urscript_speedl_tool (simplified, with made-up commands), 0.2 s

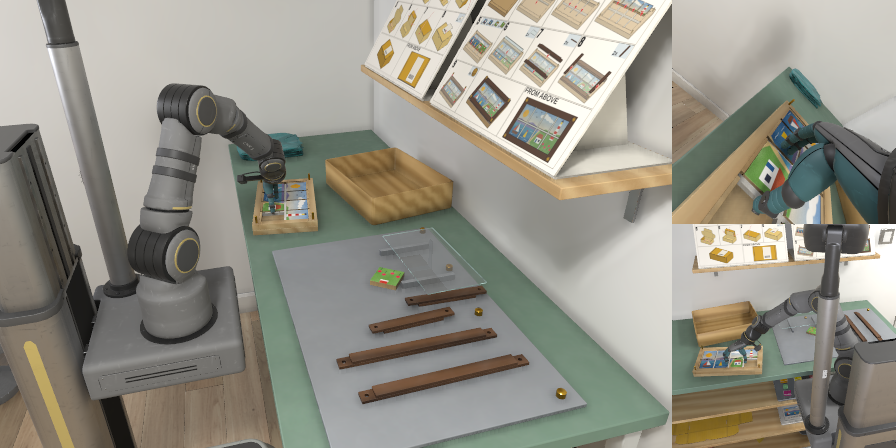R -193 591 1304, 0 100 8, -9 -9 99, 67, tips 13 -1 104, 18 79 105, 3 79 105. Base. Camera 631, -1 45 89, 100 3 0

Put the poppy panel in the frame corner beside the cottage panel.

speedl(in_tool([-0.001, 0.004, -0.066, 0.00, 0.00, 0.00]), a=5)
rq_move(42)
set_thumb([0.000, 0.000, 0.000])
set_index([0.000, 0.000, 0.000])
set_middle([0.000, 0.000, 0.000])
set_base([0.000, 0.000, 0.00])
